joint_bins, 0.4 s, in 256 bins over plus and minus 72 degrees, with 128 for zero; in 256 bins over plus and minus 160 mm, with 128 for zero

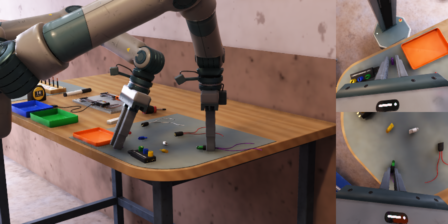R joints -50 138 24 103 116 -51 84, 586 -385 856, 0 0 -100, 75 66 0, 13. L joints 100 -14 -107 80 -54 83 -116, 409 -178 859, -39 15 -91, 37 93 0, 24. Torso joints 613. Camera -520 -1438 1333, 65 72 -24, 74 -67 -3

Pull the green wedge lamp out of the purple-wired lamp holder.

128 128 128 128 128 128 128 0 132 129 129 133 127 125 129 47 129
